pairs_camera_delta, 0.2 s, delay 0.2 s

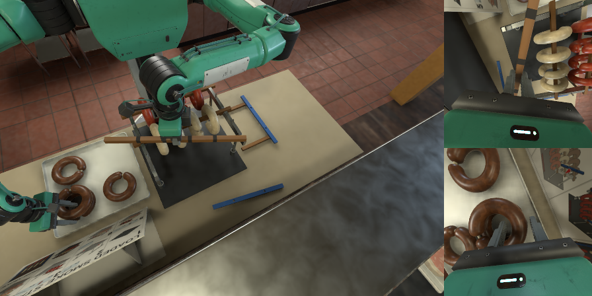R -524 230 756, 25 34 91, 22 89 -39, 50. L -126 -28 598, -7 49 87, -5 -87 49, 13. Base. Camera 864, 7 -47 -88

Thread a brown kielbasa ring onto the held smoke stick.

R: position x=+0 y=+1 z=+0 rotation rx=+0.1 ry=+0.0 rz=+0.0 grip=-43 | L: position x=+0 y=+0 z=+0 grip=-13 | base forward=+0 left=+0 turn_left=+0.0
